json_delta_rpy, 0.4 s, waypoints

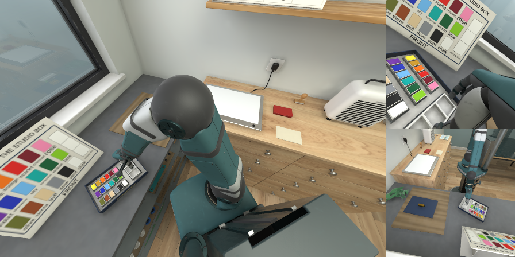R 353 371 75, -9 8 -99, 76 64 -2, 36, tips 15 12 124, 15 82 125, 6 43 74. Base. Camera 7 145 710, 54 -22 -81, -37 -93 0

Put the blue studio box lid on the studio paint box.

{"arm": {"position": {"x": 0.1, "y": 0.3, "z": -0.5}, "rotation": {"roll": 0.3, "pitch": -0.5, "yaw": 0.1}, "grip": 0.43, "thumb": {"thumb_x": 0.0, "thumb_y": -5.5, "thumb_z": 1.0}, "index": {"index_x": 0.8, "index_y": 7.7, "index_z": 1.0}, "middle": {"middle_x": -0.5, "middle_y": 1.5, "middle_z": 13.0}}, "base": {"forward": -0.3, "left": 0.0, "turn_left": 0.0}}
